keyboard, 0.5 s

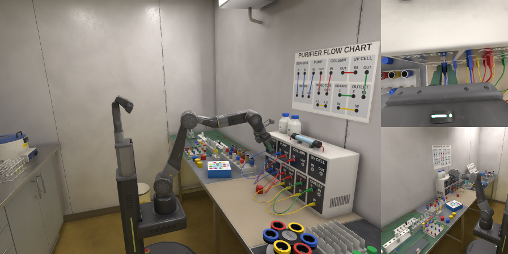R 452 459 1277, 47 87 13, 27 0 -96, 13. Base. Camera 683, -1 23 97, 100 4 0

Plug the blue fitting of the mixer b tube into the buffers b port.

> d11 r1 w4 x13
